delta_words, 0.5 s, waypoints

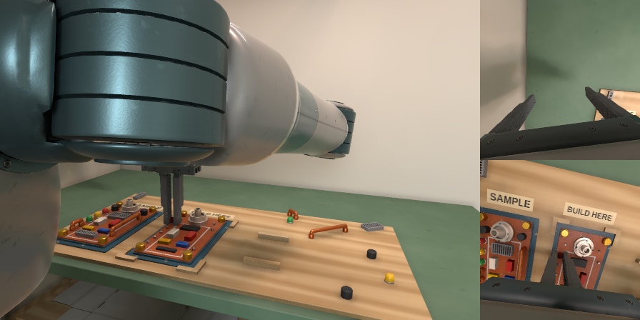R -155 295 712, 0 100 0, 97 0 -24, 14. L -475 216 1013, 0 100 0, 100 0 -5, 128. Base. Camera 328, 1 20 98, 100 -3 0

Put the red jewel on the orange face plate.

R down 9 close 14 L right 0
